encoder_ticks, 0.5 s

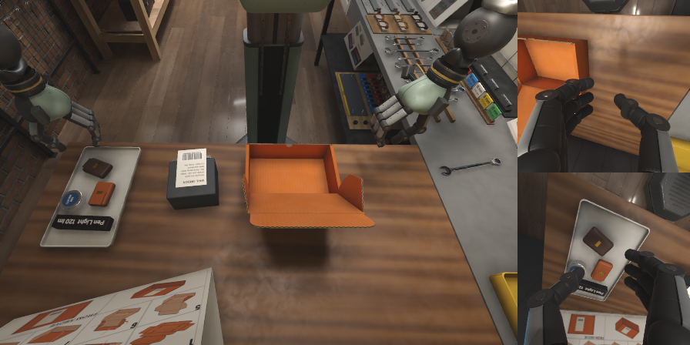R joints 122 88 -124 102 -82 1 -9, 424 -538 134, 9 3 -100, -39 92 -1, 58, tips 0 -38 145, 23 38 147, 0 38 147, -23 38 147. L joints 112 59 -114 123 -63 7 61, 474 215 175, 13 -25 -96, 9 97 -24, 29, tips 0 24 145, 23 -23 146, 0 -23 146, -23 -23 147. Torso joints 787. Base. Camera 823 -118 612, -52 4 -86, 6 100 2
3433,3049,636,3210,1118,2059,1945,58,0,-38,145,23,38,147,0,38,147,-23,38,147,3327,2718,750,3450,1328,2127,2737,29,0,24,145,23,-23,146,0,-23,146,-23,-23,147,787,0,0,2048

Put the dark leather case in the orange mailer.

3337,2980,609,3135,1187,2068,1497,62,0,-40,145,23,39,147,0,39,147,-23,39,147,3328,2718,751,3451,1328,2127,2738,29,0,24,145,23,-22,146,0,-22,146,-23,-22,147,787,0,0,2048
